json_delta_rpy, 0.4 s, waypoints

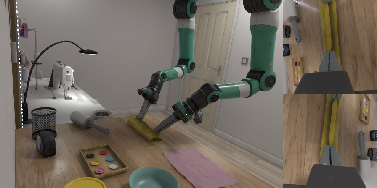R 287 -77 37, 62 39 -69, 74 0 67, 2. L 294 65 37, 61 -40 -69, -75 1 -66, 2. Base. Camera 759 642 352, -53 -82 -23, -85 52 9

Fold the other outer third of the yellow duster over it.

{"right": {"position": {"x": -3.8, "y": -2.4, "z": -6.0}, "rotation": {"roll": 0.0, "pitch": -2.9, "yaw": -0.2}, "grip": 0.00}, "left": {"position": {"x": -3.4, "y": 2.1, "z": -6.0}, "rotation": {"roll": 0.1, "pitch": -2.9, "yaw": 0.1}, "grip": 0.00}, "base": {"forward": 0.6, "left": -0.4, "turn_left": 0.0}}
